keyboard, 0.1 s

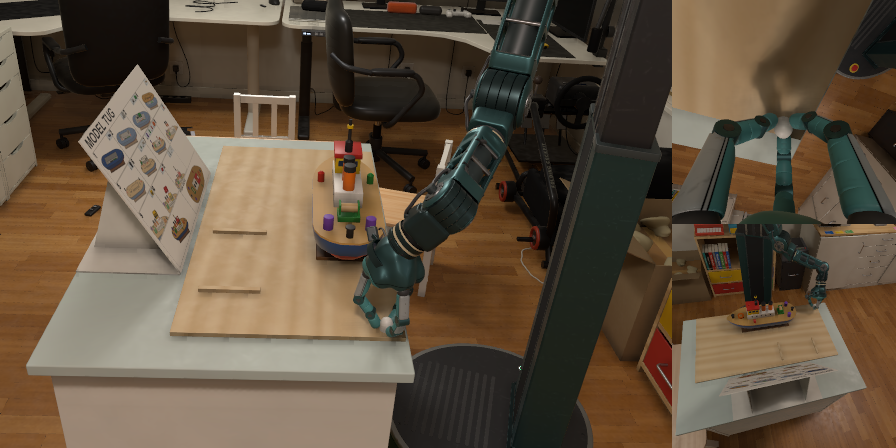R 126 692 861, 0 100 0, 98 0 -18, 17, tips 0 -17 153, 14 8 153, -15 9 152. Base. Camera 716, 3 51 86, 100 -6 0

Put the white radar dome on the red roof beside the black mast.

> r8 x14
